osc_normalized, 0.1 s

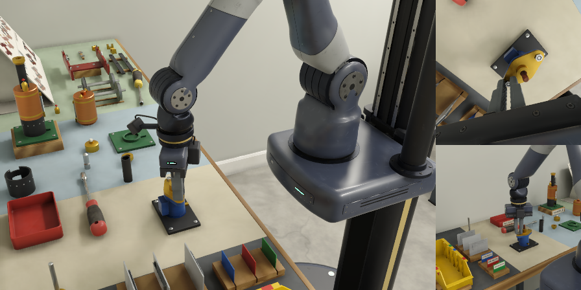R 431 32 943, 0 0 -100, -46 -89 0, 9. Base. Camera 667 758 1519, -35 -78 -52, -91 40 0

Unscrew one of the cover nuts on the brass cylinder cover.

[0.000, 0.000, 0.000, 0.001, 0.000, 0.318, 1.00, 0.000, 0.000, 0.000]
